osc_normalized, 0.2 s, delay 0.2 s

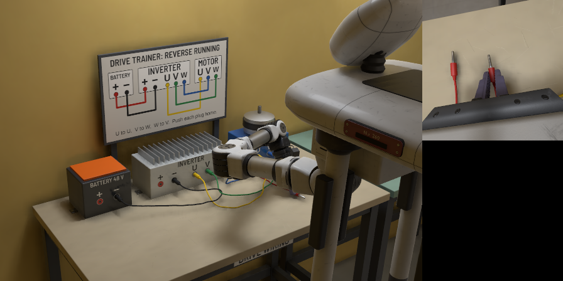R 635 -258 21, -50 -4 -87, -9 100 0, 12. Base. Camera -596 982 942, 75 -53 -39, -58 -82 1

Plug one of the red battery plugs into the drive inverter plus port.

[0.050, 0.121, 0.221, -0.011, -0.002, 0.266, 1.00, 0.000, 0.000, 0.000]
